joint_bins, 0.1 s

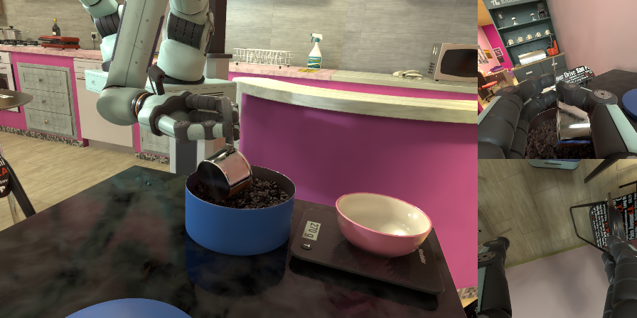R joints -31 57 -6 65 -37 81 -79, 659 62 977, 0 0 -100, 0 100 0, 152, tips 0 -92 177, 15 90 178, -15 90 178. L joints 37 47 2 122 105 -133 118, 388 703 944, -8 100 0, 97 8 -21, 0, tips 0 8 176, 15 -11 177, -15 -10 178. Torso joints 507. Camera 760 1061 1074, -71 -62 -33, -67 74 6

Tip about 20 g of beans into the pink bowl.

128 128 128 128 128 128 128 255 128 128 128 128 128 128 128 128 128 129 128 130 128 130 126 130 0 128 128 128 128 128 128 128 128 128 128
